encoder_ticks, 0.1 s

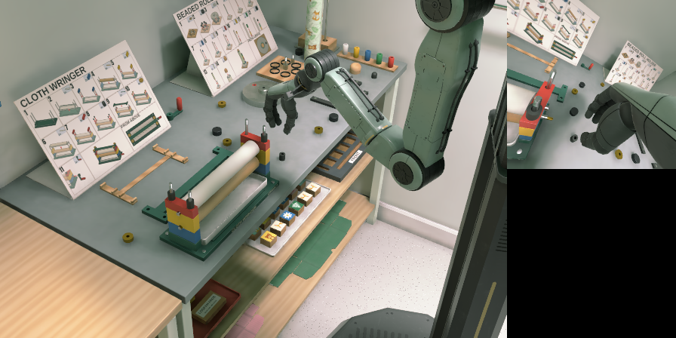R joints 37 -4 122 -1 -81 3, 449 -259 131, 0 2 -100, 77 -64 -1, 30, tips 20 32 149, 31 80 150, 8 81 150, -13 48 80. Torso joints 731. Base. Camera 206 1189 1119, 17 -77 -62, -98 -22 0
2473,2002,3431,2040,1124,2078,30,20,32,149,31,80,150,8,81,150,-13,48,80,731,0,0,2048

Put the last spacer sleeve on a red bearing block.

2491,1987,3366,2049,1210,2045,30,20,32,149,31,80,150,8,81,150,-13,48,80,731,0,0,2048
